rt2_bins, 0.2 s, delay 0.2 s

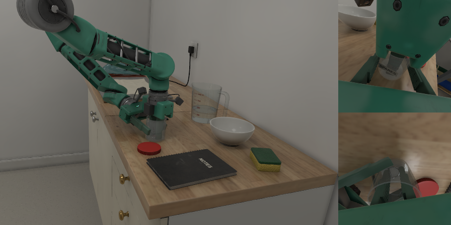R 328 -119 1, 0 0 -100, 33 -94 0, 23. L 330 -122 34, 42 -87 -28, -90 -43 0, 67. Base. Camera 14 -989 408, 36 88 -32, 93 -36 7

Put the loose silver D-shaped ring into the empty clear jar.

0 128 128 131 128 128 128 160 128 128 128 128 128 128 112 128 128 128
